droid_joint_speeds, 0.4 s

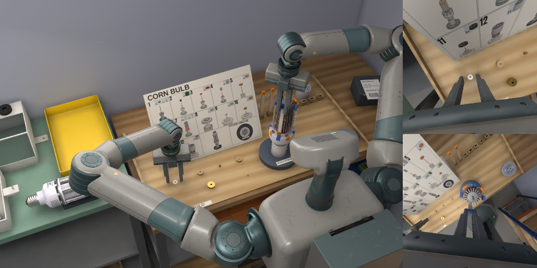R joints 126 35 -94 114 -57 92 -55, 465 -131 312, -1 0 -100, -72 -70 0, 13. L joints 109 46 -120 117 94 -69 51, 534 247 36, 0 0 -100, -27 -96 0, 37. Torso joints 570. Base. Camera -465 514 1468, 61 -23 -76, -38 -93 -2

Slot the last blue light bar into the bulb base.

[0.00, 0.01, 0.00, 0.01, -0.01, 0.00, 0.01, 0.94, 0.00, 0.00, 0.00, 0.00, 0.00, 0.00, 0.00, 0.71, 0.000, 0.000, 0.000, 0.000]
